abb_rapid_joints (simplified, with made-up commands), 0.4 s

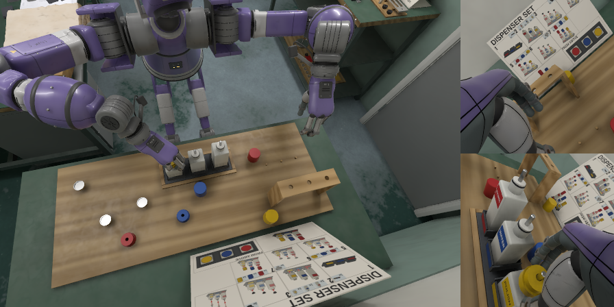R joints 148 53 -112 125 85 -47 28, 465 -83 115, 1 -1 -100, 67 74 0, 46, tips 15 16 124, 24 77 125, 7 77 126, -10 40 66. L joints 143 78 -82 112 90 -81 25, 488 322 239, 0 0 -100, -98 18 0, 50, tips 15 -14 124, 23 -80 126, 7 -80 125, -10 -40 66. Torso joints 346. Base. Camera 767 -14 766, -39 17 -90, 26 96 7
T_ROB_R: MoveAbsJ [147.9,52.6,-111.7,125.2,84.8,-47.2,28.3], v10, fine, tool0;
T_ROB_R: g_MoveTo 45.9;
T_ROB_R: Set_thumb [14.8,16.4,124.1];
T_ROB_R: Set_index [23.8,77.2,125.2];
T_ROB_R: Set_middle [6.6,77.4,125.5];
T_ROB_R: Set_ring [-10.0,40.5,65.7];
T_ROB_L: MoveAbsJ [143.3,77.8,-81.9,111.8,89.6,-81.4,25.3], v10, fine, tool0;
T_ROB_L: g_MoveTo 50.3;
T_ROB_L: Set_thumb [15.1,-14.4,124.3];
T_ROB_L: Set_index [23.4,-79.6,125.6];
T_ROB_L: Set_middle [6.7,-79.7,124.8];
T_ROB_L: Set_ring [-9.9,-40.0,65.6];
Set_torso [345.7];
Set_base [0.0,0.0,0.0];

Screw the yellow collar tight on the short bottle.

T_ROB_R: MoveAbsJ [129.4,49.9,-91.9,106.8,117.7,-61.9,-38.3], v200, fine, tool0;
T_ROB_R: g_MoveTo 46.0;
T_ROB_R: Set_thumb [14.8,16.6,124.0];
T_ROB_R: Set_index [23.9,77.3,125.2];
T_ROB_R: Set_middle [6.7,77.3,125.6];
T_ROB_R: Set_ring [-10.0,40.5,65.8];
T_ROB_L: MoveAbsJ [143.3,77.8,-81.9,111.7,89.6,-81.4,25.3], v10, fine, tool0;
T_ROB_L: Set_thumb [15.1,-13.7,124.3];
T_ROB_L: Set_index [23.5,-80.0,125.4];
T_ROB_L: Set_middle [6.7,-79.9,124.8];
T_ROB_L: Set_ring [-9.9,-40.2,65.5];
